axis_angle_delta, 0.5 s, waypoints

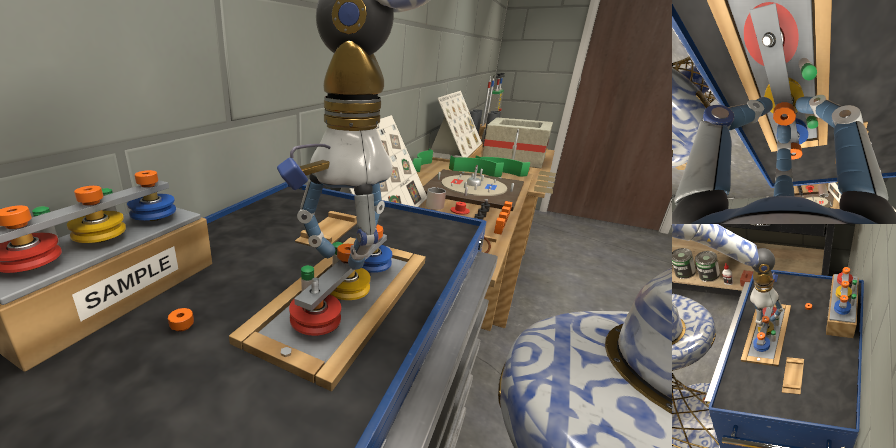R 427 57 74, 0 0 -100, 75 -66 0, 32, tips 0 -24 146, 21 12 146, -20 12 146. Base. Camera 236 433 295, 44 -80 -41, -87 -49 1

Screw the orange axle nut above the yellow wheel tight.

position: 0.0 0.0 0.1; rotation: 0.00 0.00 1.00 69.1; gripper: 3.3; thumb: 0.0 -0.1 0.0; index: 0.0 0.0 0.0; middle: -0.1 0.0 0.0
base: 0.0 0.0 0.0
